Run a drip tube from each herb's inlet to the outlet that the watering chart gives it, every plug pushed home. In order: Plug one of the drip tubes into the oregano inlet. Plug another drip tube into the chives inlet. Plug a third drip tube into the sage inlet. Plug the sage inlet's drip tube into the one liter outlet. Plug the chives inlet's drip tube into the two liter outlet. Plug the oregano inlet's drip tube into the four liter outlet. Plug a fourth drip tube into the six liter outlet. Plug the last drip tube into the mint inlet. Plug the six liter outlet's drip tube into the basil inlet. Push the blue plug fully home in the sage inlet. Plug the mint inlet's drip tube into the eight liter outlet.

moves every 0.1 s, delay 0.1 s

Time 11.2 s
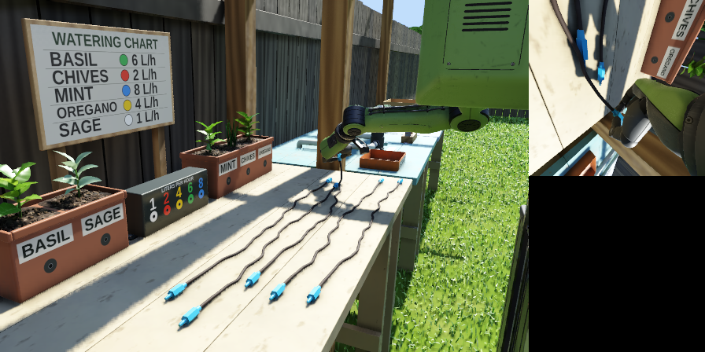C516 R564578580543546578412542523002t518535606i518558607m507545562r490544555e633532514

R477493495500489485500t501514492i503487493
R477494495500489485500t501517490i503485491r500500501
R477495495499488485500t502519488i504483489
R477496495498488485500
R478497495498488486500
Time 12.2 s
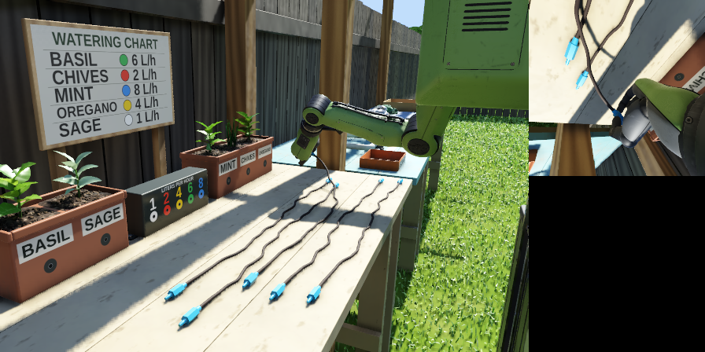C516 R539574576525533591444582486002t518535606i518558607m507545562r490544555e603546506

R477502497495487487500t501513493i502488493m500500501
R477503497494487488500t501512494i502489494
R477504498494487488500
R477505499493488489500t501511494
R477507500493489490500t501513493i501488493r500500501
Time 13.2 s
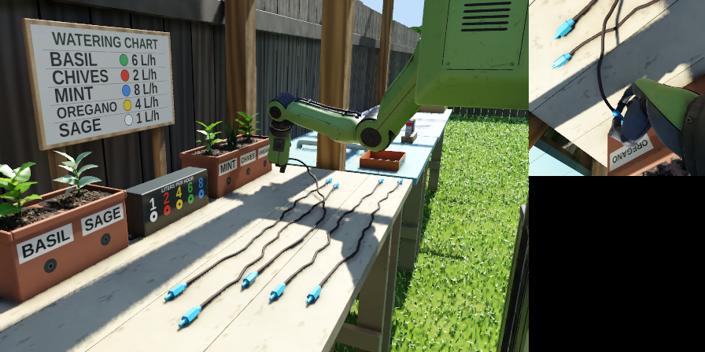C516 R518579576505546589485588455002t518535606i519558607m507546563r490544556e574543505

hold
hold
hold
hold
hold
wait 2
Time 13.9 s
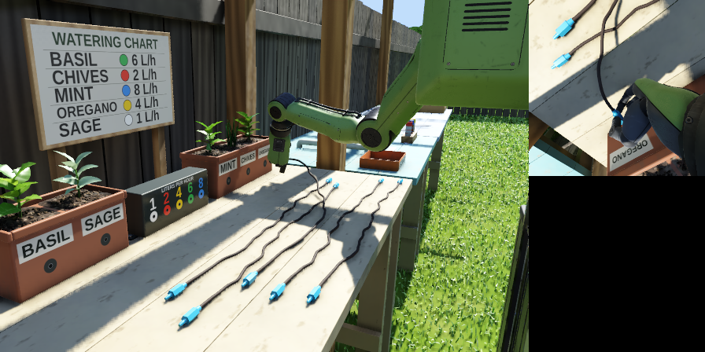C516 R518579576505546589484588456002t518535606i519558607m507546563r490544556e575543505

R499508509503497501500
R498515517505495503500
R496517520506494503500t501512494i501489494
R492513517505494504500t501514492i502487492
R490508512504495503500t502517490i503485490
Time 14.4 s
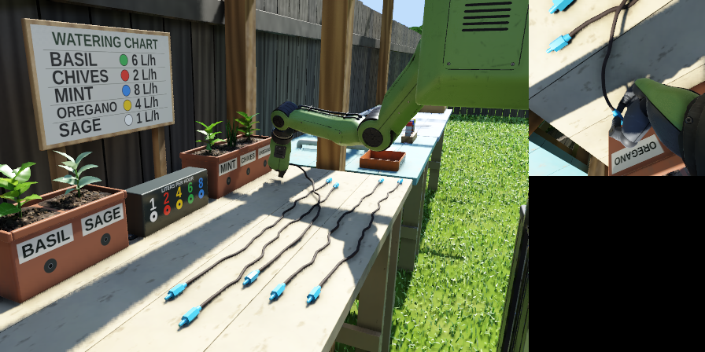C516 R517585583497540592484590460002t518535606i518558607m507546563r490544556e576543505

R489504508502497503500t502519488i504483489
R493502504t502518489
Rt501514492i503487493m500500499r500500499
R499500499500499500500t500510495i502491495
hold
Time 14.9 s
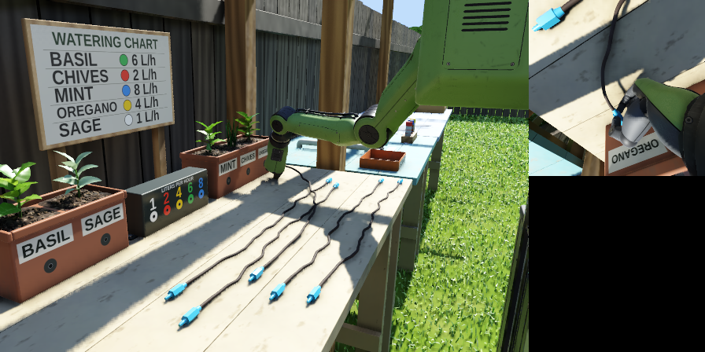C516 R514586586493537593482591462001t519535606i518558607m507545563r490544556e574541506

hold
R500500500
hold
hold
hold
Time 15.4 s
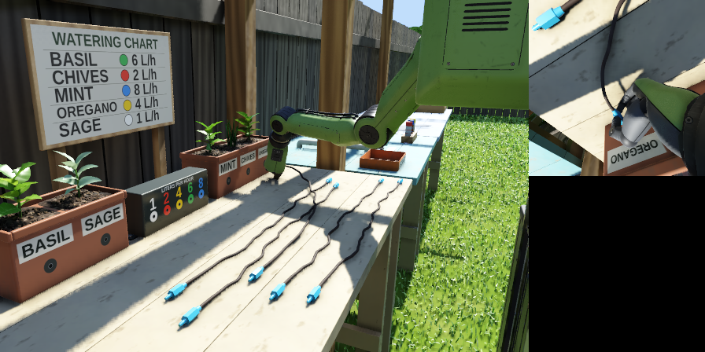C516 R513586586492537593483591462002t518535606i519559607m507545562r490544555e574541506

hold
R496500502
R492500504500499501500
R491500504
R493500503499500500500
R495500502499500500500
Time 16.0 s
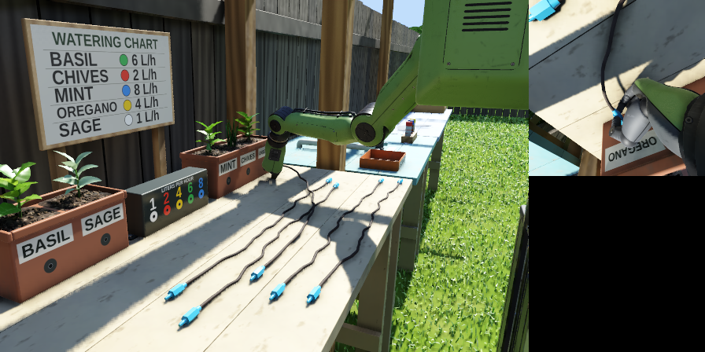C516 R511586587491537593482591462002t518535606i519559607m507545562r490544555e571540507

R495499502
R496499501
R496499501
R496499502t501513493i502488493m500500501r500500501
R495499502t501515491i502486491
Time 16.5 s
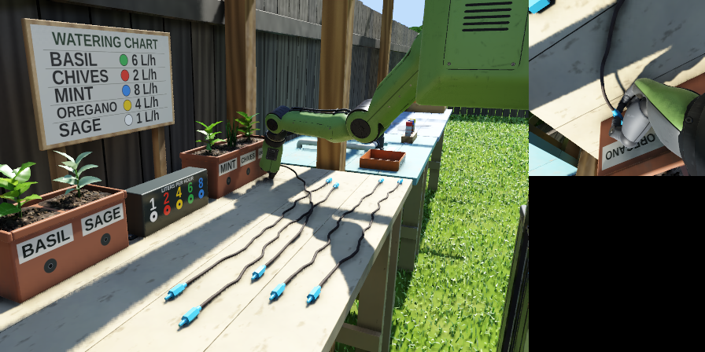C516 R509586588491538592482590461002t518535606i519559607m507545562r490544555e568538507

R495499502500500500500t501517489i502484490
Rt501520488i501482489
Rt502522486i502480487
Rt502522485i503479486
R498499501
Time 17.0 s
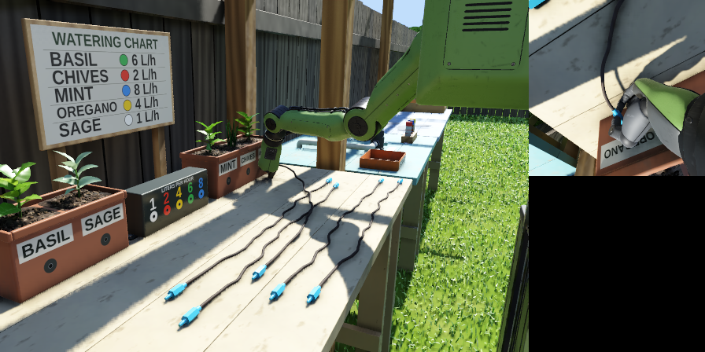C516 R508586588491539592482590460001t519536606i520559607m507546563r490544556e567537508

hold
hold
R499499500t501512493i502488494
R500500500500500500500t500500499i500499500
Rt500498500i500501500
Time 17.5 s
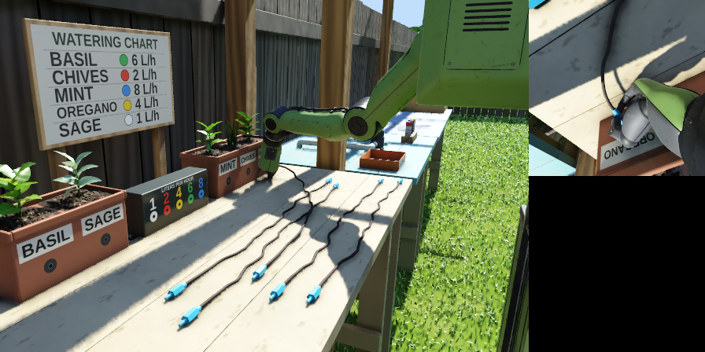C516 R508587588491539592482590460001t519536606i519559607m507546563r490544556e567537508

Rt499497500i499503500
Rt500497500i500503500
hold
R504501499500501500500t500499500i500503500
R507501498t499504500i499502501m500498511r500497510
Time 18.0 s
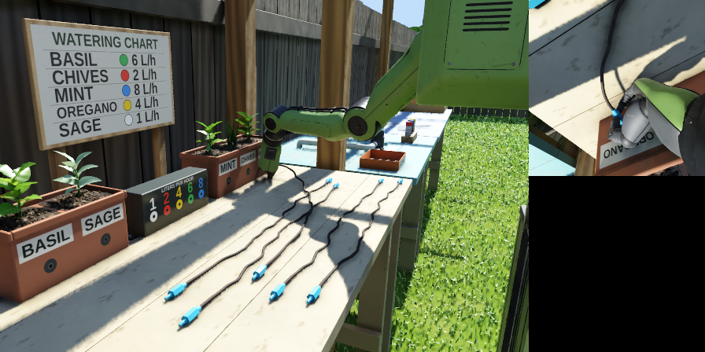C516 R508586588491539592483590460006t519531606i519560607m507546563r490544556e567537508

R510502497501501500500
R511502497501501500500t499504500r500498508
R509502498t500503500
Rt500500499i500498499
R502501501t500502498i501495498m500500498r500500497
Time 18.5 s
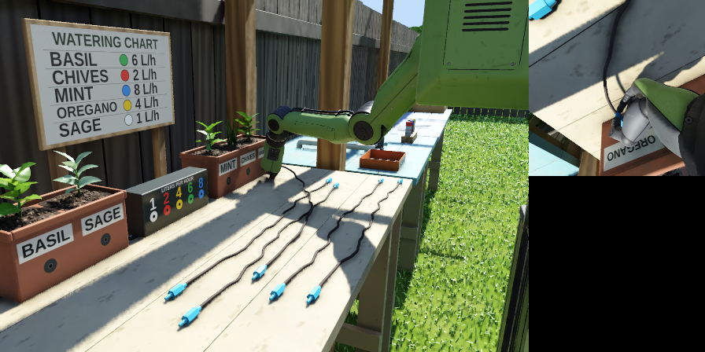C516 R511586587492538592482590462002t518536606i518561608m507543574r490540566e570539507

R500501502t500505497i501494497m500500497
Rm500500497r500500497
Ri501496498m500500497r500500497
Rt500504499i501496499m500500497
Rt500504498m500500497r500500497
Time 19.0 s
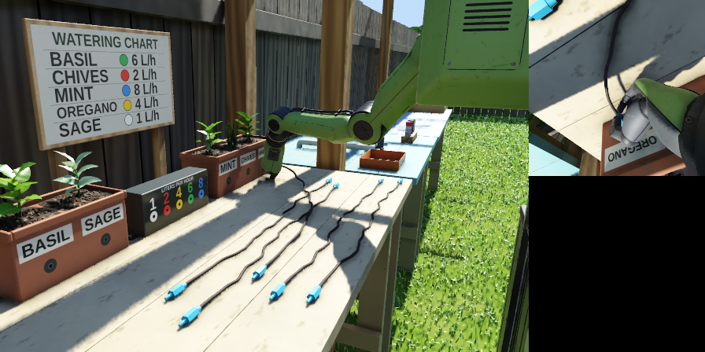C516 R511586587492538592482590461000t518536605i518559607m507543570r490540562e570539507

Rt500505498i501495498m500500497r500500497
R500499501t500505497m500500497
R499498500t500506497i501494497m500500497r500501497
R497498501500500500500t500505498i501495498
R496498501t500504498i500495498m500501498
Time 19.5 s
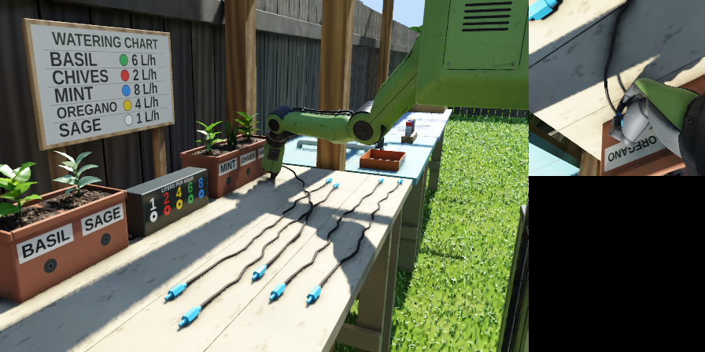C516 R511586587492538592482590461000t518536606i519559607m507544565r490540558e570539507

R494498502499500501500r500501499
R492498503t499505498i500494497m500501499r500502499
R491497504
R491497504i501493496
R491497504
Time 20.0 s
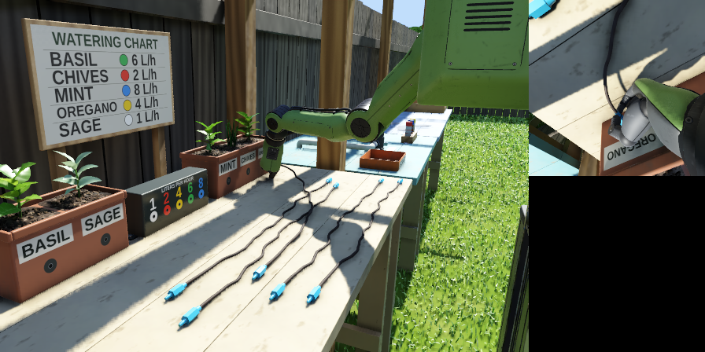C516 R510586588493539592482590460000t520537605i518559608m507545563r490543556e568538507

R491498503
hold
hold
R495499501500500500500t496504499i501494497
R497501500t498502500i500497499
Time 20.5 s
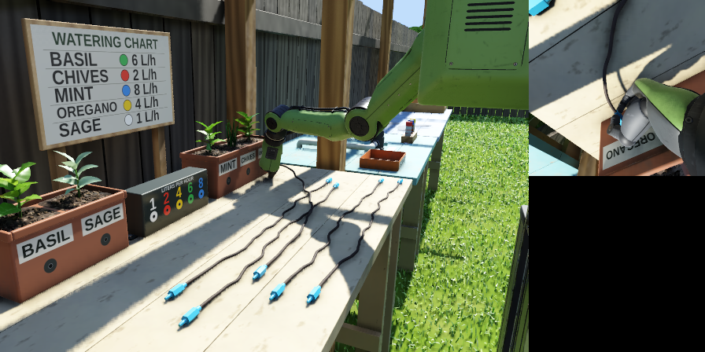C516 R509586588492539592481590460000t522537605i518559607m507545563r490543556e567537508

Rt500499500i500501500
R498501501t500498500i500502500
Rt499497500i499504500
Rt499498501
R504500500500500499500t499498501
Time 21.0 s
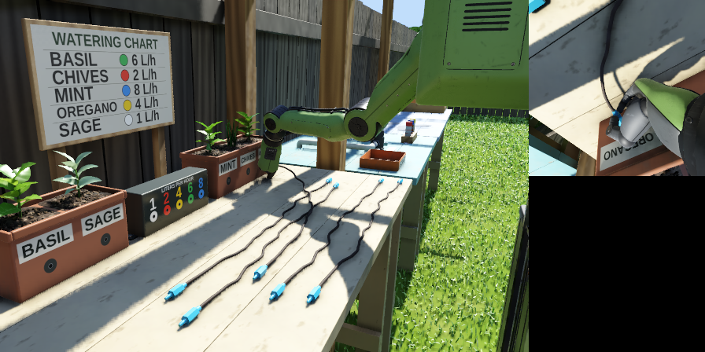C516 R508586588492539592482590460004t522534605i518560607m507545563r490543556e567537507

R508501499501500499500t495500501i500497501m500499511r500497511
R510501499
R509501499502500500500i501495500
R506500499i501495500r500500502
Ri500495500
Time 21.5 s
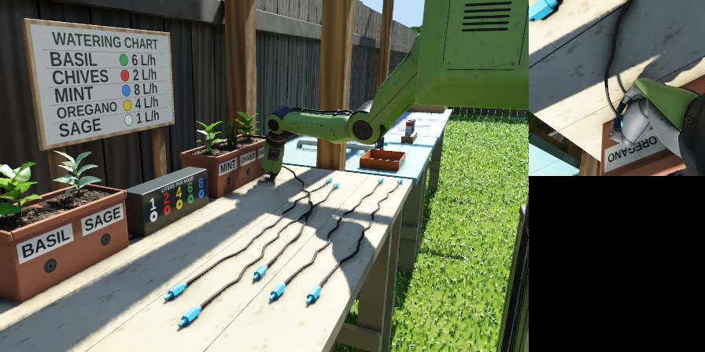C516 R511587587492538592482590461003t517533606i518558608m507544573r490540566e570539507

R499499501i500495500
R496499501t500502499i500499498
Rt501504498i501498497m500500498r500500498
Rm500500497r500500497
R499499500500500500500t500504499i500497499m500500497r500500497
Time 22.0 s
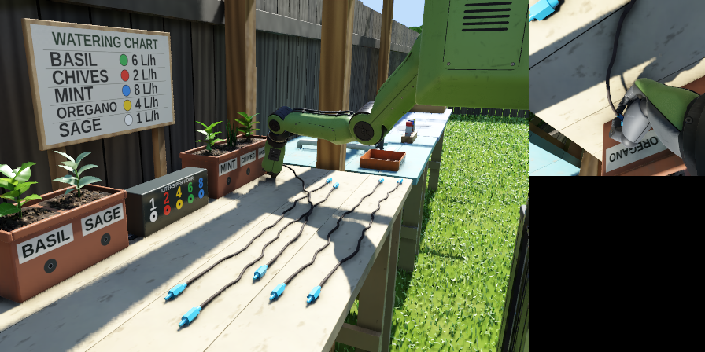C516 R511587587492538592482591462000t517534606i519554607m507544573r490540566e571539507

Rm500500497r500500497
Ri500496499m500500497r500500497
R499501500t501504498i501495498m500500497r500500497
R498502501t501505498m500500497r500500497
R497500502t500506497i501494497m500500497r500501497
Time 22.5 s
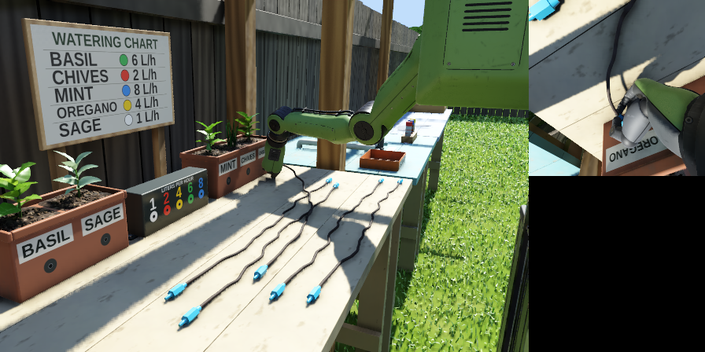C516 R511587587492538592482591461000t518535606i519553607m507544568r490540561e570539507

R495499503t500507498i501494497m500500497
R493498503499500501500t500507498m500500497r500501498
R491498503i501494497m500501498r500501498
R490497504m500501498
R490497505500500501500
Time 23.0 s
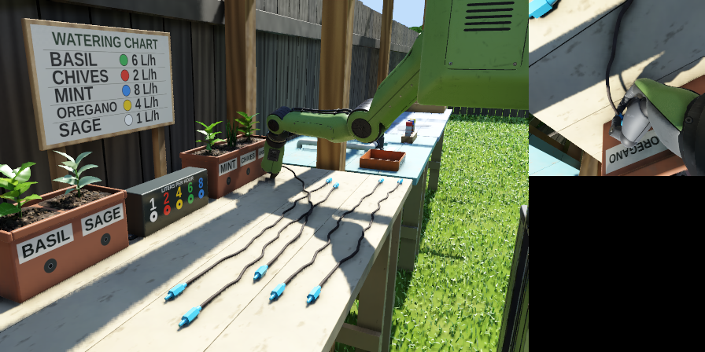C516 R511587588493539592482590460000t519536605i519553607m507544564r490542557e568538507

R489496504500500501500
hold
hold
hold
hold
